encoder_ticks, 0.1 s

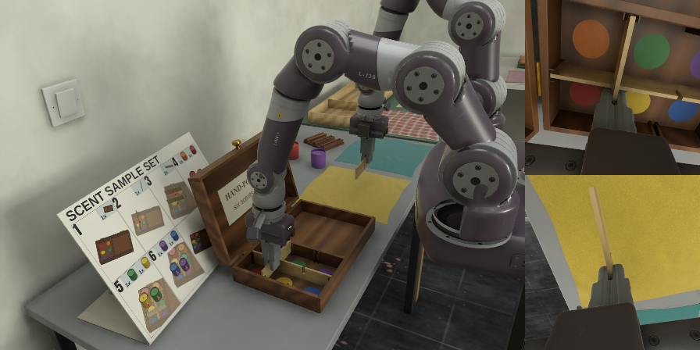R joints 17 8 32 124 0 16 -100, 312 -267 124, 1 0 -100, 99 -14 1, 3. L joints -4 33 33 94 0 20 -94, 433 164 43, 0 0 -100, -99 14 0, 3. Torso joints 719. Base. Camera 113 870 650, 38 -81 -45, -92 -39 -6
2246,2140,2412,3456,2051,2226,913,3,2006,2421,2423,3118,2050,2274,974,3,719,0,0,2048

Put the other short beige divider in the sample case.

2246,2141,2412,3455,2051,2226,913,0,2005,2423,2424,3117,2050,2272,974,0,719,0,0,2048
